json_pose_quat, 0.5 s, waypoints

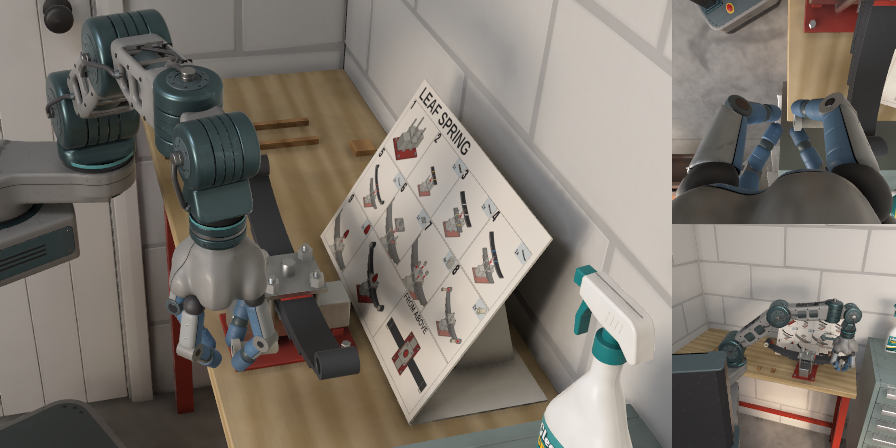R 93 -573 147, 0 1 -100, 36 -93 0, 25, tips 0 -18 154, 26 0 157, 0 26 157, -16 0 152. Base. Camera -388 -1307 913, 55 62 -56, 77 -64 5
{"arm": {"position": [0.093, -0.573, 0.147], "rotation": [0.003, -0.983, -0.184, -0.002], "gripper": 0.025, "thumb": [0.000, -0.018, 0.154], "index": [0.026, 0.000, 0.157], "middle": [0.000, 0.026, 0.157], "ring": [-0.016, 0.000, 0.152]}, "base": [0.000, 0.000, 0.000]}

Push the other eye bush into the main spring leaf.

{"arm": {"position": [0.096, -0.626, 0.149], "rotation": [-0.001, -0.983, -0.184, -0.002], "gripper": 0.010, "index": [0.013, 0.000, 0.152], "middle": [0.000, 0.013, 0.152]}}
